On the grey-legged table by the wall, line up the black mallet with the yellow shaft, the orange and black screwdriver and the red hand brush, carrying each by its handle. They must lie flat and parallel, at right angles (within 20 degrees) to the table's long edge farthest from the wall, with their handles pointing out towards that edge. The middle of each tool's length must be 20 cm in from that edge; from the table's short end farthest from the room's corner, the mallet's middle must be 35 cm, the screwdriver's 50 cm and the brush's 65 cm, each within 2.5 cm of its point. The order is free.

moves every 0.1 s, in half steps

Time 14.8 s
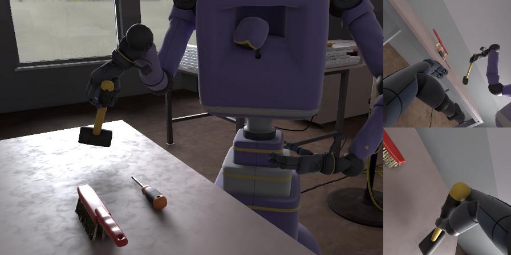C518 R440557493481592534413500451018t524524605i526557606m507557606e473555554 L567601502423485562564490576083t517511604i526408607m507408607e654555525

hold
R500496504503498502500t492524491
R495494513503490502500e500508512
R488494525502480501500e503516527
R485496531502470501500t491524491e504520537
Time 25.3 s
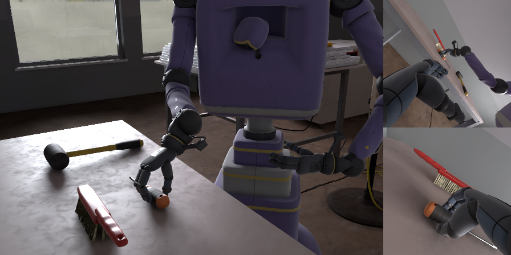C518 R477605447496596474414483451029t517517606i526561607m507561607e488554546 L567601502423485562564490576083t517511604i526408607m507408607e654555525

Rt503531490i500480492m500489496
hold
Rt503530490i500479492m500488497
Rm500488496
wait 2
R498476503
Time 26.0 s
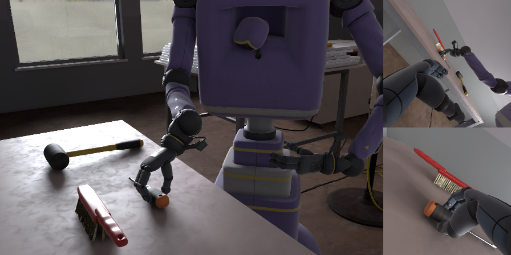C518 R477604447496596474414483451027t517518605i526561607m507561607e488554546 L567601502423485562564490576083t517511604i526408607m507408607e654555525

R497452505
R496438503
R499442502
R499460502
hold
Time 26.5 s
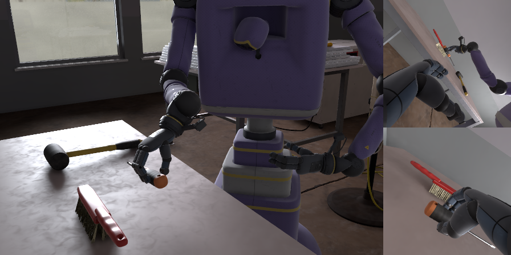C518 R477592447496596473414483451027t517518605i526561607m507561607e486555547 L567601502423485562564490576083t517511604i526408607m507408607e654555525

hold
hold
R489496524500488500500e465508526
R476496546500476500500e435516555
R471498555500468500500e429514568
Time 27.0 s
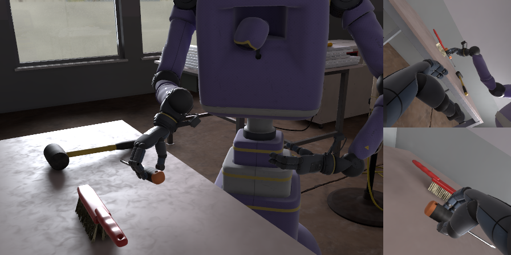C518 R473592454499596473421483442027t517518605i526561607m507561607e478557553 L567601502423485563564490576083t517511604i526408607m507408607e654555525

R475496552498464499500
R477496549498462499500
R479496546500462500500
R479496541500462500500
R480496539500462500500
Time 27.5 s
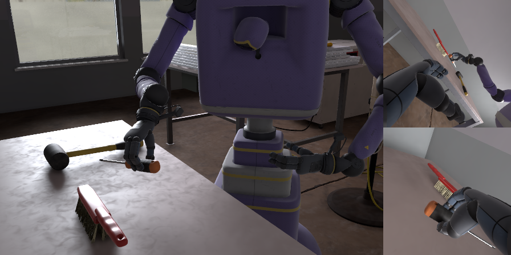C518 R468592466509596474447483417027t517518605i526561607m507561607e461556570 L567601502423485563564490576083t517511604i526408607m507408607e654555525

R483496539500464500500
R483496539500464500500
R482496536500462500500
R482496536500462500500e438448525
R484496537500462500500e441442519
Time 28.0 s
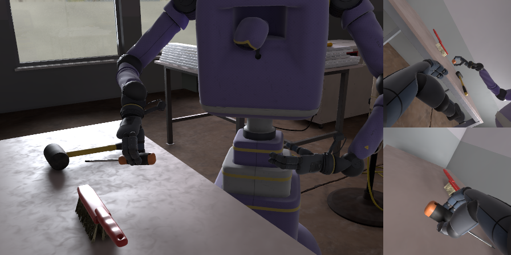C518 R463592476517596479479483404027t517518605i526561607m507561607e444546580 L567601502423485563564490576083t517511604i526408607m507408607e654555525

R486496538500462500500e448440514
R483498539500462500500
R483498539500462500500
R484496537500466500500
R485496535500468500500e478466506
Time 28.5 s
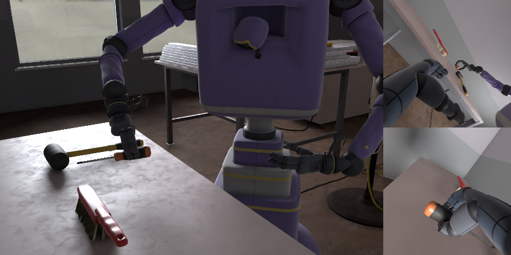C518 R458593487522596486512483402027t517518605i526561607m507561607e432529583 L567601502423485563564490576083t517511604i526408607m507408607e654555525

R486500538500468500500e490484510
R484506541500468500500
R483512543500466500500
R484528541500466500500
R488540534498472499500
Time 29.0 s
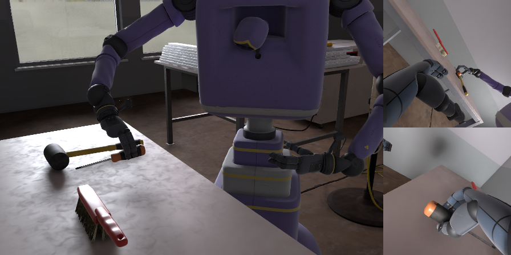C518 R453598498526596493540483410027t517518605i526561607m507561607e431529587 L567601502423486562564490576083t517511604i526408607m507408607e654555525

R495544520498484499500
R500534509
R503518504
R502502501
Rt504530490i500480492
hold
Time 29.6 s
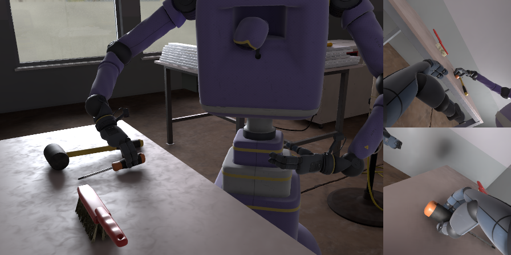C518 R453604499527596494544482412027t517518606i526561607m507561607e435534586 L567601502423486563564490576083t517511604i526408607m507408607e654555525

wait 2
R502496501
R503496499
hold
R502496501
hold
Rt504526492i500483493m500490497
Rt501511498i500493498m500496499
